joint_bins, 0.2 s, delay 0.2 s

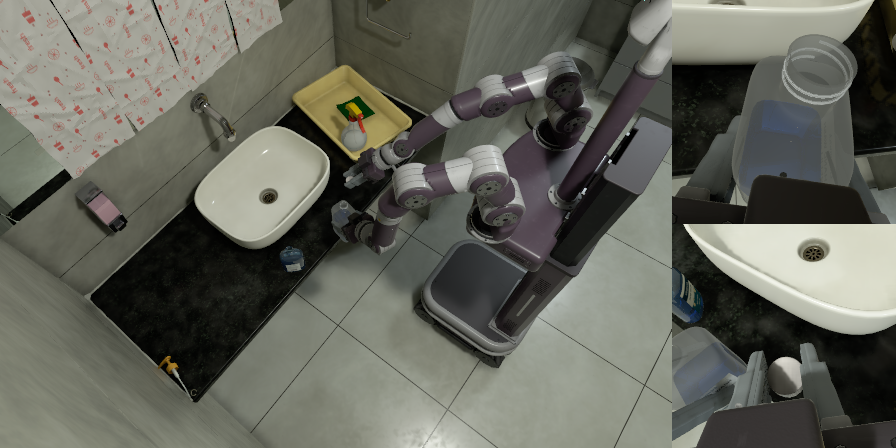R joints -45 30 64 39 38 -2 -37, 505 256 189, 54 52 -66, 69 -72 0, 28. L joints 43 26 64 82 -62 -51 7, 457 347 113, 79 -20 -57, -26 -97 -1, 60. Torso joints 716. Camera -66 916 1442, 35 -35 -87, -78 -63 -6

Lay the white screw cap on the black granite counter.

123 170 95 120 127 128 130 60 152 143 111 117 98 128 144 140 128
